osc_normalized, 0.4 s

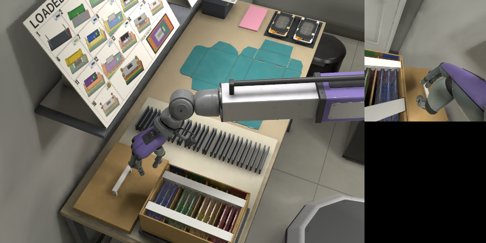R 620 561 154, 0 4 -100, 41 91 4, 28, tips 15 26 121, 23 69 123, 7 69 123, -8 31 78, -18 32 70. Base. Camera 90 1018 1205, 42 -48 -77, -76 -65 0

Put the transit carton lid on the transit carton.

[0.174, 0.085, -0.111, -0.012, 0.008, -0.435, 0.40, 0.000, 0.000, 0.000, 0.000, 0.000, 0.000, 0.000, 0.000, 0.000, 0.000, 0.000, 0.000, 0.000, 0.000, 0.000, 0.000, 0.000, 0.000]
